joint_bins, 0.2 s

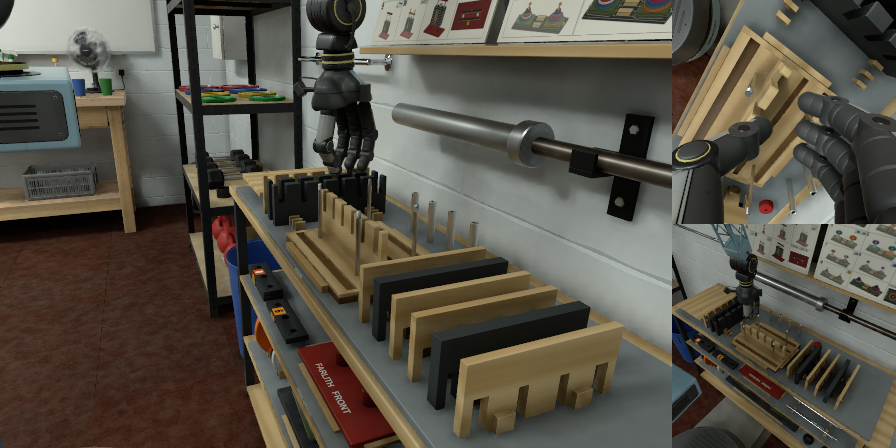R joints -5 33 0 122 3 20 -24, 637 41 185, 8 4 -100, 89 44 9, 23, tips 0 -24 176, 30 22 178, 0 22 178, -30 22 178. Torso joints 585. Camera 180 -798 389, 44 83 -33, 89 -46 1

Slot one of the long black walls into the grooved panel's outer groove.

129 131 137 122 120 133 113 39 128 128 128 128 128 128 128 128 128 128 128 128 128
